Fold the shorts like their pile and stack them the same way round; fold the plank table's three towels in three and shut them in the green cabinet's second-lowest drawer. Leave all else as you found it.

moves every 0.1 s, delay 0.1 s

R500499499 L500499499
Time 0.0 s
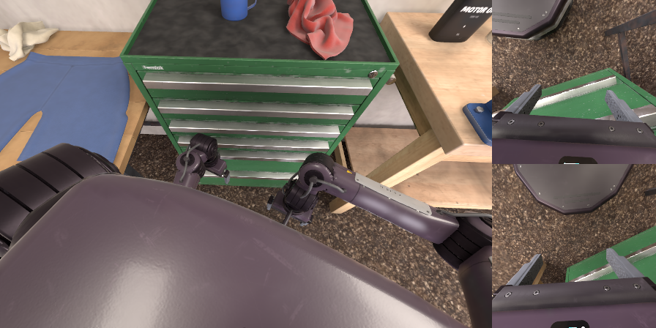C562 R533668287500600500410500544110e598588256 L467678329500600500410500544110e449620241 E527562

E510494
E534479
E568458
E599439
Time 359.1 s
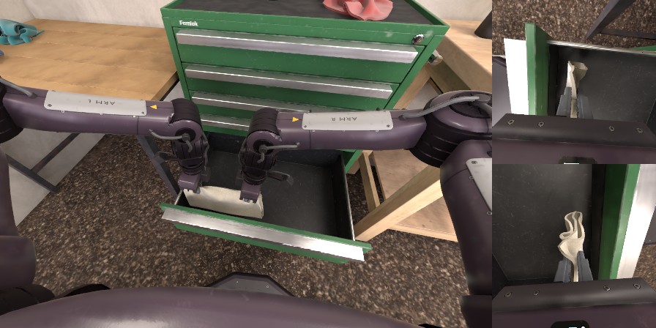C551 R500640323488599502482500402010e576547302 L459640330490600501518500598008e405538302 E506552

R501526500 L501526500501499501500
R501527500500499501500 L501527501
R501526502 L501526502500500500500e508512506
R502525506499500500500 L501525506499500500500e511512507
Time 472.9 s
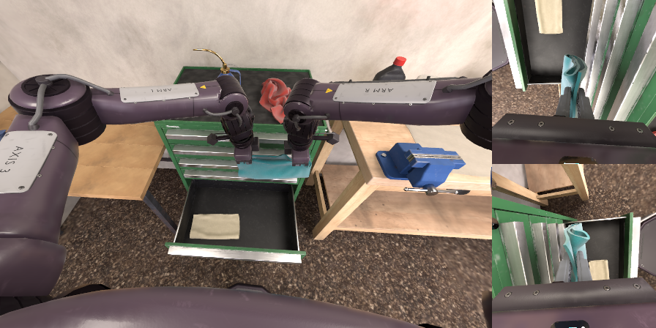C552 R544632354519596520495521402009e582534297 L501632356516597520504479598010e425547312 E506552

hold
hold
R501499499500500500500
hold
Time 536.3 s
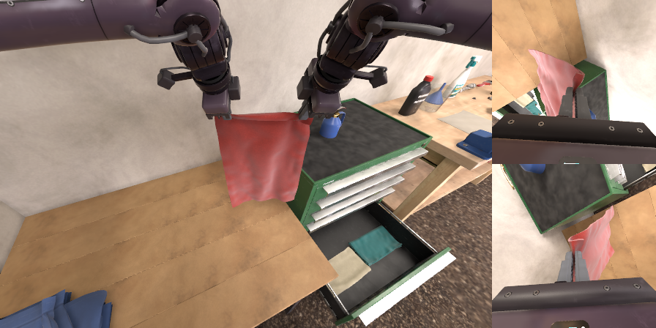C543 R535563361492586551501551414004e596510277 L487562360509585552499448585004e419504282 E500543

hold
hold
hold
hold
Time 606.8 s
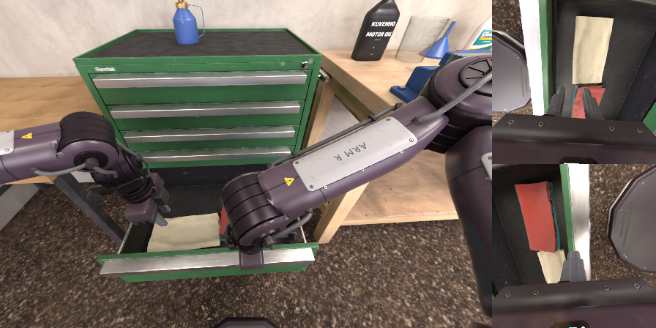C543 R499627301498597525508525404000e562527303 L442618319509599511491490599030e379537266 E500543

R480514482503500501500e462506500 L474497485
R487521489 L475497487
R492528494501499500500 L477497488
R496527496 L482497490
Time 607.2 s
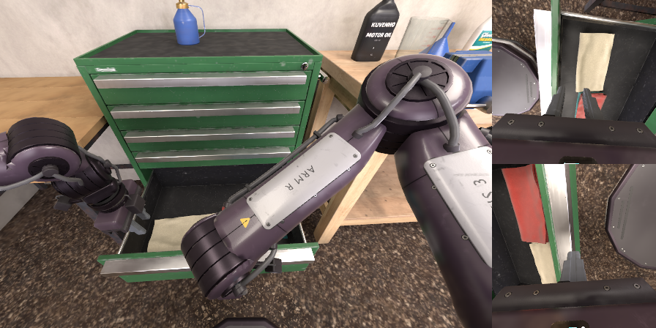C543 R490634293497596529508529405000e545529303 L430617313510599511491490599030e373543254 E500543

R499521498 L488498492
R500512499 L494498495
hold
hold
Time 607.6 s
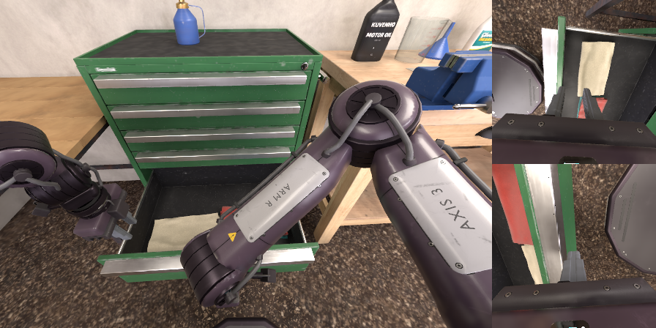C543 R488644292497596529509529405000e540535304 L424617309510599511491490599030e371547247 E500543

hold
hold
hold
L501499500
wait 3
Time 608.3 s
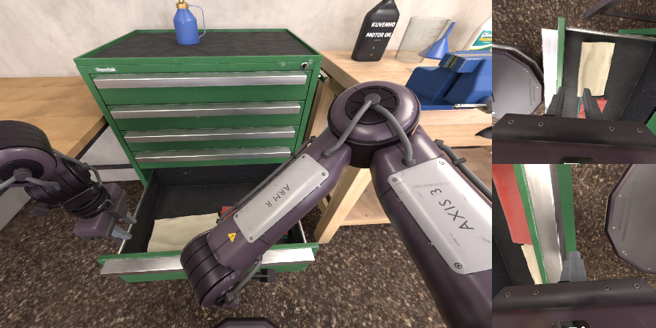C543 R488644292497596529509529405000e540535304 L424616310509599511491490599030e371547247 E500543

R501500503
R500500506502500500500
R500500508
R500499510503500501500
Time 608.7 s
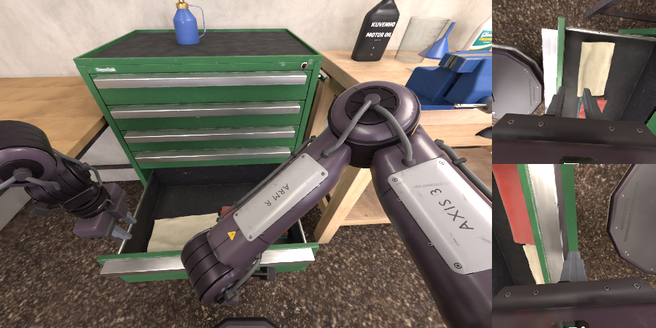C543 R488644294497595531509531405000e540535304 L424616310509599511491490599030e371547247 E500543

R500499514504501501500
R500499517505501500500
R500499519505500500500
R500499520505500500500e500497499
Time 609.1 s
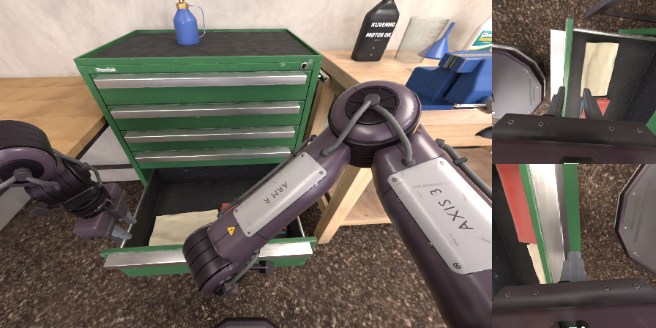C543 R488644299497594535508535407000e541535304 L424616310509599511491490599030e371547247 E500543

R499499522506500501500e498497498
R499499522506500501500e499498499
R499499522506501500500e498500500
R499500523506501500500e498500500
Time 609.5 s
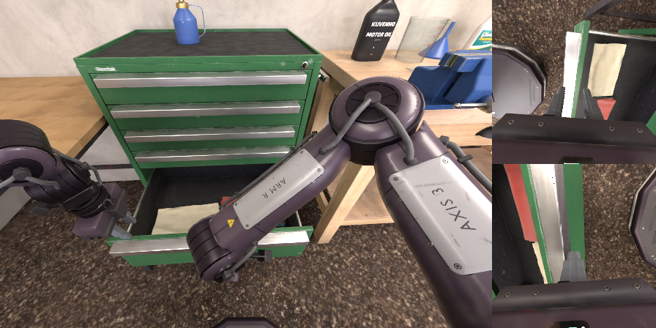C543 R487644308496591542508542410000e541534304 L424616310509599511491490599030e371547247 E500543

R499500523507500501500
R499500522507500501500
R499499521506500500500
R499499521506500500500e501507502
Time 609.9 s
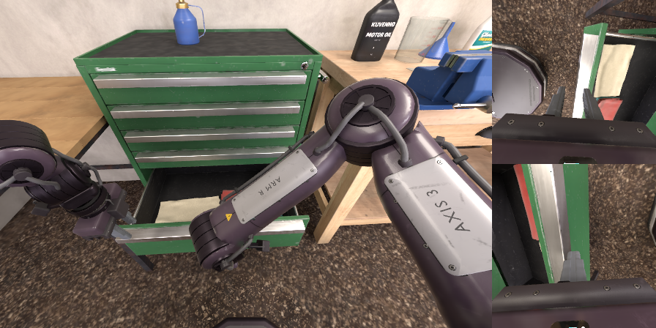C543 R486644318496586550507551414000e540534304 L424616310509599511491490599030e371547247 E500543

R499499521507500501500e504513504
R499499521508500501500e502510503
R498499521508500501500e497506501
R498499521507500501500e501511503
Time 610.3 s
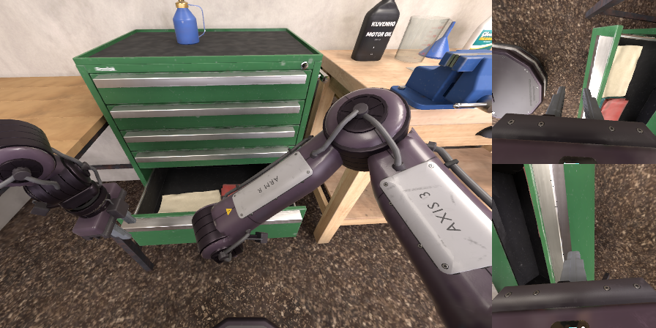C543 R486645327495581559507559420000e541538305 L424616310509599511491490599030e371547247 E500543

R498499520507500501500e505514504
R499499520507500501500e502512503
R498499520508500500500e503512502
R498499520508499500500e504515503
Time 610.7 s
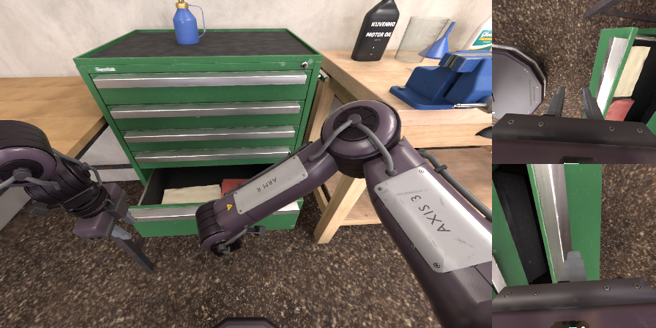C543 R485645336495574567506567426000e541542306 L424616310509599511491490599030e371547247 E500543

R498499520507499501500
R498499520507500501500
R498499519507500501500e500510502
R498499519507500501500e505512501
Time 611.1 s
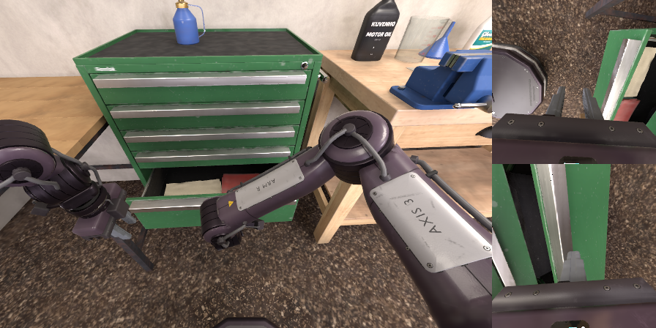C543 R484645346494566575506575434000e542546307 L424616310509599511491490599030e371547247 E500543

R499499520507500501500e503510501
R499499520508500501500e502511501
R498499520507500501500e503511501
R498498520506500500500e500508501
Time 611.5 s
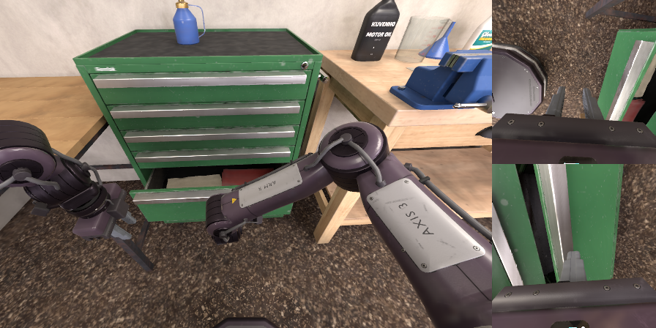C543 R483645354493557582504582443000e544551307 L424616310509599511491490599030e371547247 E500543

R499498520506500500500
R499499520505499501500e500503500
R498499520505499501500e502506500
R498499520504500500500e502509499
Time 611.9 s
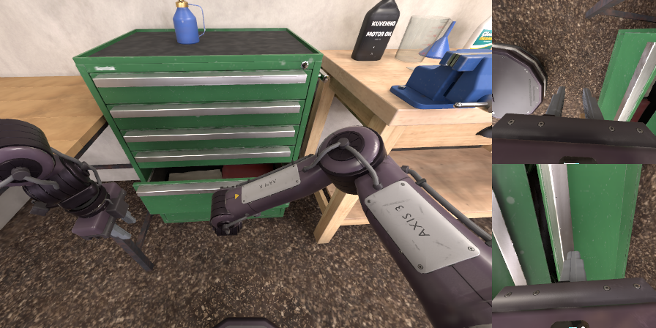C543 R483644364492550586504586450000e544553308 L424616310509599511491490599030e371546247 E500543

R499499519504500500500e503509501
R499499517504500501500
R499499515503500501500
R499499514503500500500e497505500
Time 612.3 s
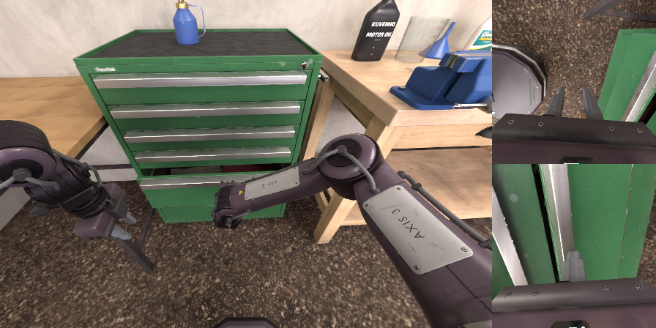C543 R482645372492545589503589455000e545557308 L424616310509599511491490599030e371547247 E500543

R499499512503500500500e499507500
R500499510502500500500e500505501
R500499509502500500500e500505501
R500499507e500505500
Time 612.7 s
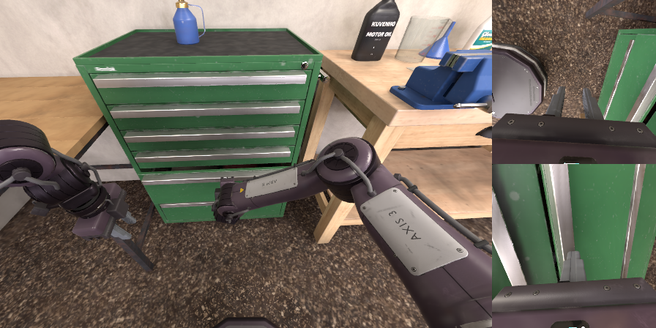C543 R481645377492542590504591458000e545559307 L424616310509599511491490599030e371547247 E500543

R500499504e501504500
Re500502500
hold
hold
hold
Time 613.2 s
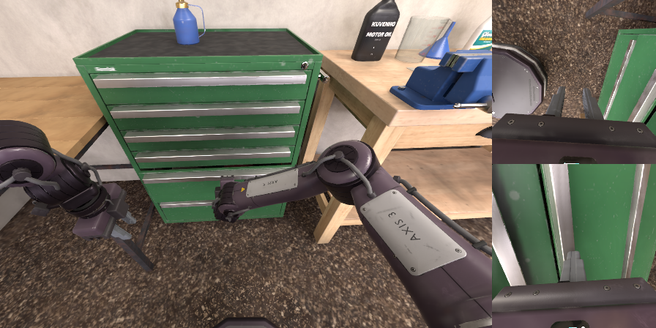C543 R481645379493541591503591459000e545560307 L424616309509599511491490599030e371547247 E500543

R500499501
R500499502
R500499503
R500499504
R500499505
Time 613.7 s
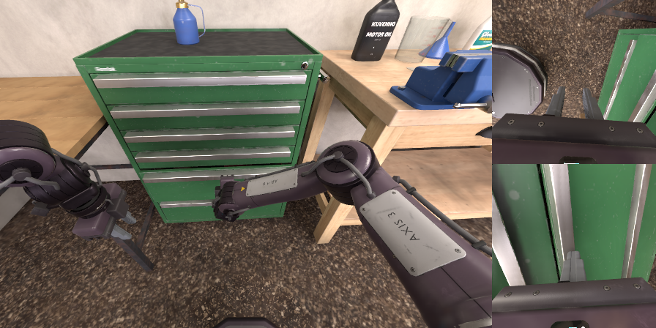C543 R481645380493541591504591459000e545561307 L424616310509599511491490599030e371547247 E500543

R499498505
R499498505e502505500
R500499504e503506500
R501500505e502504501
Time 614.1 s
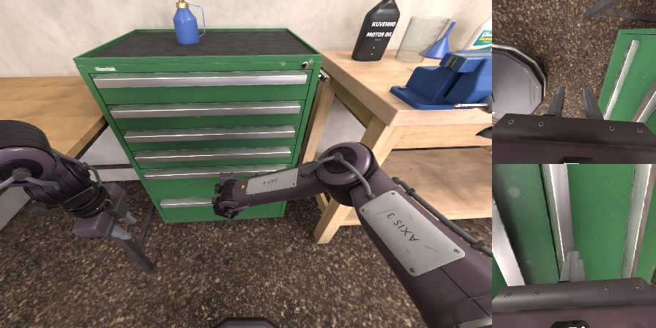C543 R481644382493541591504591459000e545561307 L424616310509599511491490599030e371547247 E500543

R500499504e498503499
R500499504501500500500
R500499505
R500499505
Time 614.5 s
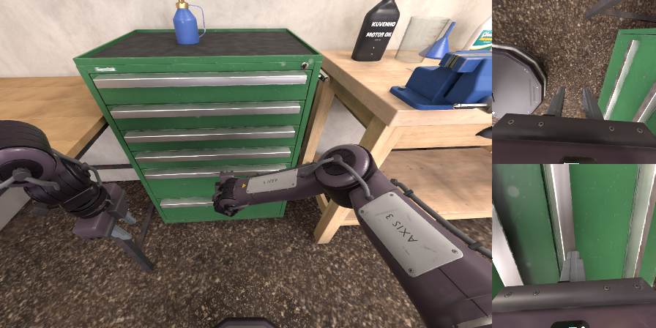C543 R480645384493541591504591460000e545562307 L424616310509599511491490599030e371547247 E500543

R500499507
R500499509
R501500500
hold
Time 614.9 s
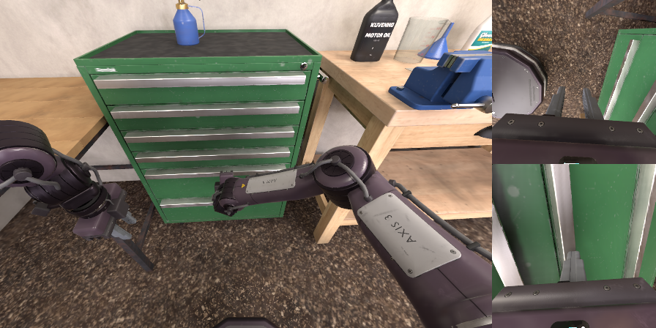C543 R480645385493541591504591459000e544563308 L424616310509599511491490599030e371547248 E500543

hold
R500498500
hold
hold
R501497493499499501540 L501499499500500500540
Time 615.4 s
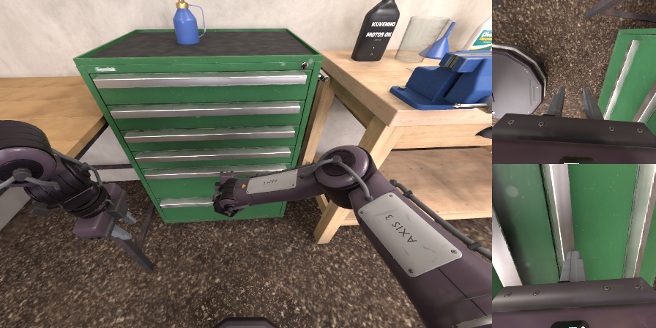C543 R480645384493541591504591459000e545563307 L424616310509599511491490599030e371547247 E500543

R503495484497499501540 L501499499500500500540
R506495476495499500540 L501499499500500500540
R508495471494500499540 L501499499500500500540
R511493469492500499540e520495501 L500499499500500500539
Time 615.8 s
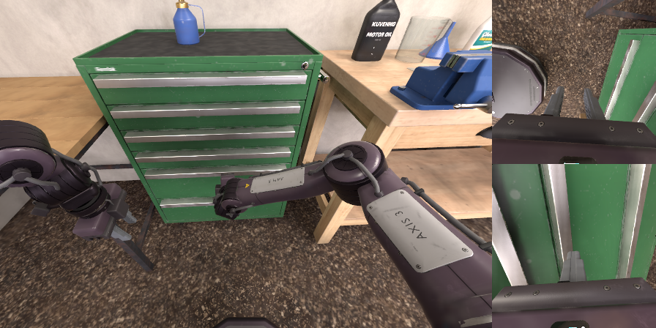C543 R482644378491545589504589455000e550561308 L424616309509599510491490599041e371547247 E500543

R514493467490500499540e523495501
R517491468489500499540e526497499
R519491469487500499540e527498499
R521491469486500499526e527498498
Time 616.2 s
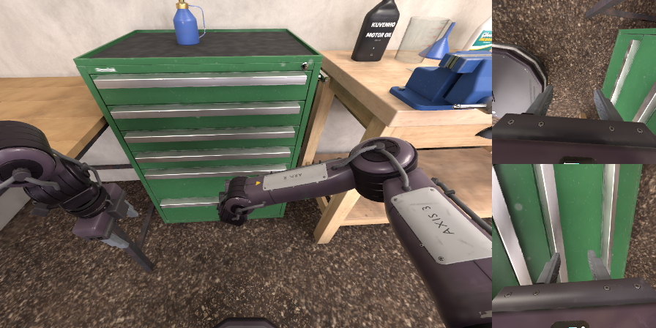C543 R487641364492557582505582443054e561559308 L424617309510599510491490599071e371547247 E500543

R521490469486500499500e524496497
R523489469487500499500e523493496
R525488470487501498500
R526487470486501498500
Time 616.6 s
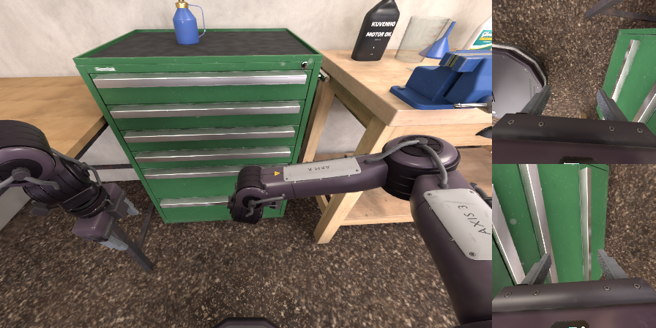C543 R497636351492572568507569428080e572556307 L424616309510599510491490599080e371547247 E500543

R528487471486500499500e524483494
R530486473486500499500e524470490
R531485474486500498500e522466488
R531485476487500498500e522467485
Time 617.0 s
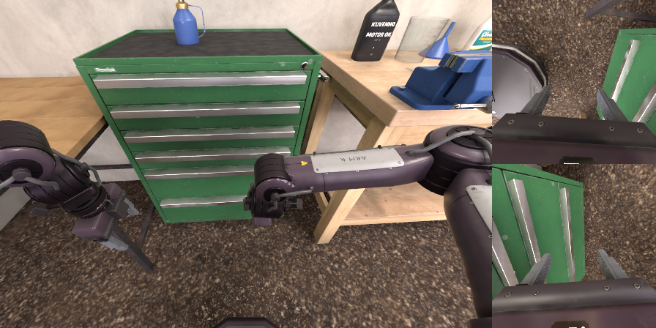C543 R508630339494585552508553415080e583548303 L424616309510599510491490599080e370547247 E500543

R529486480489501499500e523474484 L500498500
R524489485491501499500e521485486
R519492489493500499500e514489489 L501499499
R510495494496500500500e507493493
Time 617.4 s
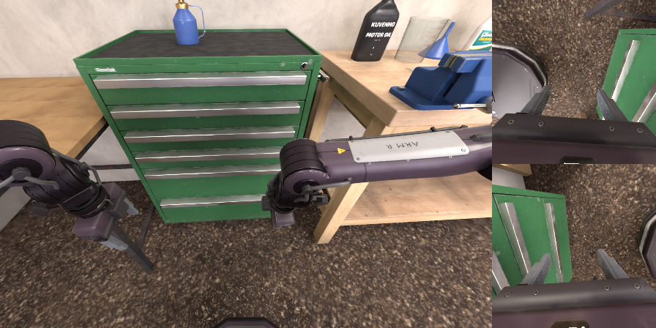C543 R520625330496592538508538408080e592537297 L424616310510599510491490599080e370547247 E500543

R503498498498500500500
hold
hold
hold
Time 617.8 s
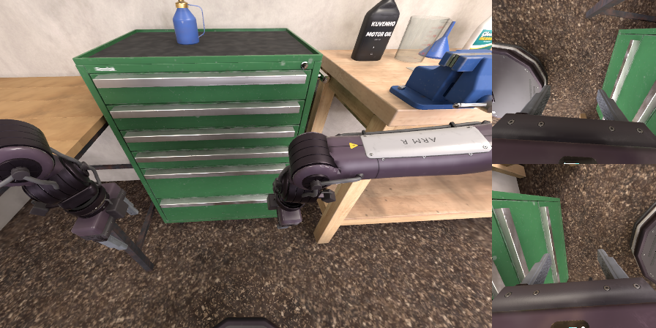C543 R523623329496594534509534406080e594535295 L424616310510599510491490599080e370547247 E500543

hold
hold
hold
hold
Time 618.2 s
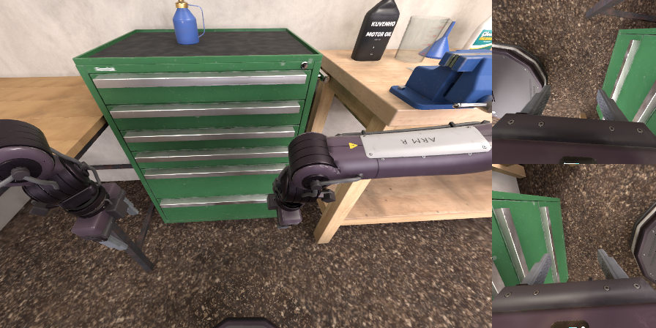C543 R523623329496594534509534406080e594535295 L424616310510599510491490599080e370547247 E500543

hold
hold
hold
hold
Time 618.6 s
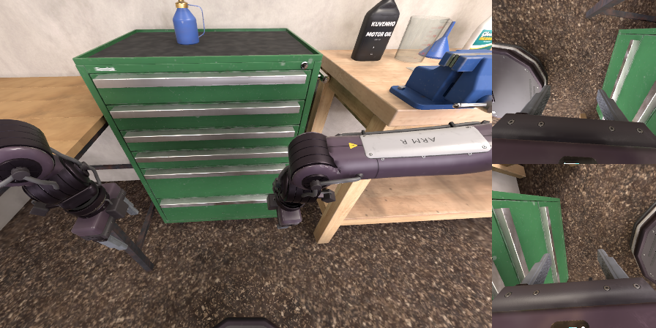C543 R523623329496594534509534406080e594535295 L424616309510599510491490599080e370547247 E500543

done
